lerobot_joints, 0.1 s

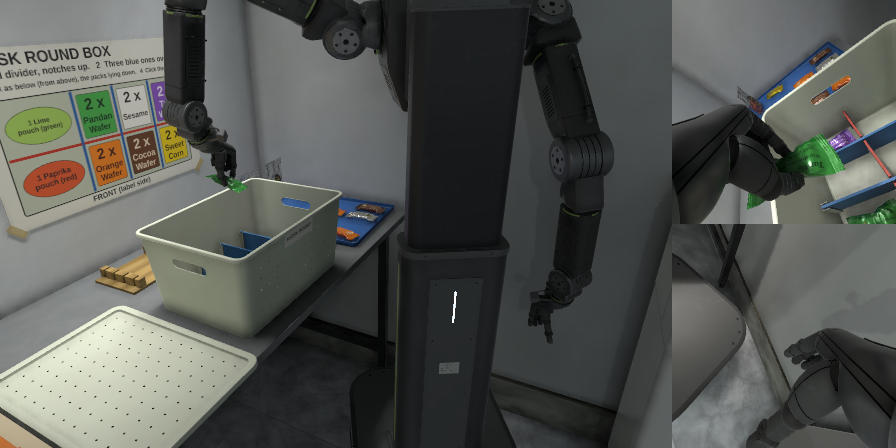R joints -42 6 5 51 -23 18 26, -40 -269 573, -21 0 -98, 98 0 -21, 81, tips 13 -10 103, 18 89 104, 3 90 105, -11 90 102, -24 88 86. L joints 26 125 -117 113 40 41 16, 72 500 977, 0 -3 -100, -93 36 -1, 8, tips 13 -23 105, 13 -51 105, 5 -36 61, -8 -34 55, -17 -33 49. Torso joints 840. Base. Camera -981 261 1317, 91 -1 -41, -3 -100 -3
{"right_j1.pos": -42.1, "right_j2.pos": 5.8, "right_j3.pos": 5.0, "right_j4.pos": 50.5, "right_j5.pos": -23.2, "right_j6.pos": 17.9, "right_j7.pos": 25.7, "right_grip.pos": 100, "right_thumb_x.pos": 12.5, "right_thumb_y.pos": -10.4, "right_thumb_z.pos": 103.3, "right_index_x.pos": 17.7, "right_index_y.pos": 89.1, "right_index_z.pos": 104.2, "right_middle_x.pos": 3.3, "right_middle_y.pos": 89.7, "right_middle_z.pos": 105.3, "right_ring_x.pos": -10.5, "right_ring_y.pos": 90.0, "right_ring_z.pos": 102.2, "right_little_x.pos": -23.7, "right_little_y.pos": 87.9, "right_little_z.pos": 85.7, "left_j1.pos": 26.2, "left_j2.pos": 125.5, "left_j3.pos": -116.8, "left_j4.pos": 112.7, "left_j5.pos": 40.4, "left_j6.pos": 40.9, "left_j7.pos": 16.4, "left_grip.pos": 10, "left_thumb_x.pos": 12.9, "left_thumb_y.pos": -22.8, "left_thumb_z.pos": 104.6, "left_index_x.pos": 13.3, "left_index_y.pos": -50.9, "left_index_z.pos": 105.5, "left_middle_x.pos": 5.1, "left_middle_y.pos": -36.2, "left_middle_z.pos": 61.3, "left_ring_x.pos": -7.9, "left_ring_y.pos": -33.7, "left_ring_z.pos": 54.5, "left_little_x.pos": -17.5, "left_little_y.pos": -32.8, "left_little_z.pos": 49.0, "t1.pos": 840.5, "forward.pos": 0.0, "left.pos": 0.0, "turn_left.pos": 0.0}

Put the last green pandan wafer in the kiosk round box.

{"right_j1.pos": -42.1, "right_j2.pos": 5.8, "right_j3.pos": 5.0, "right_j4.pos": 50.5, "right_j5.pos": -23.2, "right_j6.pos": 17.9, "right_j7.pos": 25.7, "right_grip.pos": 100, "right_thumb_x.pos": 12.5, "right_thumb_y.pos": -10.3, "right_thumb_z.pos": 103.3, "right_index_x.pos": 17.8, "right_index_y.pos": 89.0, "right_index_z.pos": 104.3, "right_middle_x.pos": 3.3, "right_middle_y.pos": 89.6, "right_middle_z.pos": 105.3, "right_ring_x.pos": -10.6, "right_ring_y.pos": 89.9, "right_ring_z.pos": 102.2, "right_little_x.pos": -23.7, "right_little_y.pos": 87.8, "right_little_z.pos": 85.8, "left_j1.pos": 29.2, "left_j2.pos": 125.2, "left_j3.pos": -126.3, "left_j4.pos": 107.0, "left_j5.pos": 40.5, "left_j6.pos": 47.7, "left_j7.pos": 12.5, "left_grip.pos": 8, "left_thumb_x.pos": 12.8, "left_thumb_y.pos": -24.0, "left_thumb_z.pos": 104.4, "left_index_x.pos": 13.4, "left_index_y.pos": -49.6, "left_index_z.pos": 104.7, "left_middle_x.pos": 4.8, "left_middle_y.pos": -36.3, "left_middle_z.pos": 60.7, "left_ring_x.pos": -7.9, "left_ring_y.pos": -33.7, "left_ring_z.pos": 54.7, "left_little_x.pos": -18.1, "left_little_y.pos": -32.9, "left_little_z.pos": 48.1, "t1.pos": 840.5, "forward.pos": 0.0, "left.pos": 0.0, "turn_left.pos": 0.0}
